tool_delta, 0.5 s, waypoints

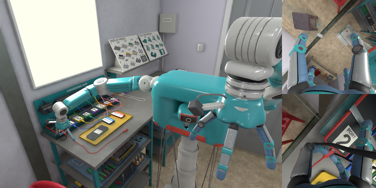R -519 708 919, -17 97 19, 57 -6 82, 7, tips 0 -10 110, 92 0 112, 0 11 111, -101 0 104. L 176 254 273, -1 100 0, -84 -1 55, 126, tips 0 73 123, 73 0 123, 0 -73 123, -73 0 123. Base. Camera 741, -1 42 91, 100 2 0

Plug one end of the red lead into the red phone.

R506501501500500500493t500511492i500500500m500482485r500500500 L499501500501500500500m500500500 B501500500
